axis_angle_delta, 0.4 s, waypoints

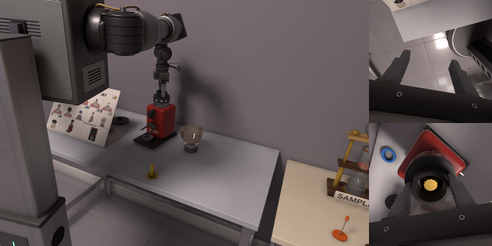R 657 -198 260, 0 -1 -100, -87 -50 0, 57. L 400 331 347, 0 0 -100, -65 -76 0, 66. Base. Camera -619 -575 703, 89 17 -42, 22 -97 6

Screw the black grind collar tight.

right position: 0.0 0.2 0.0; rotation: 0.00 0.00 -1.00 40.2; gripper: 5.2
left position: 0.0 0.0 -0.1; rotation: -0.93 0.26 -0.27 0.1
base: 0.0 0.0 0.0
